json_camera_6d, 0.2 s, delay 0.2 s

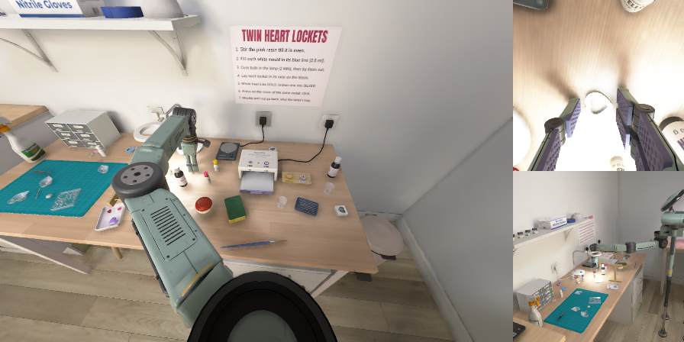R -300 -30 820, -11 71 69, 12 70 -70, 44. Base. Head 4 45. Camera 581, 0 -71 -71
{"arm": {"position": [-0.300, -0.030, 0.820], "rotation": [0.986, -0.007, 0.167, 0.124, 0.701, -0.702], "gripper": 0.044}, "base": [0.000, 0.000, 0.000], "head": [0.072, 0.786]}

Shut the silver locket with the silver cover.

{"arm": {"position": [-0.299, -0.030, 0.820], "rotation": [0.986, -0.007, 0.167, 0.124, 0.701, -0.702], "gripper": 0.028}, "base": [0.000, 0.000, 0.000], "head": [0.071, 0.786]}
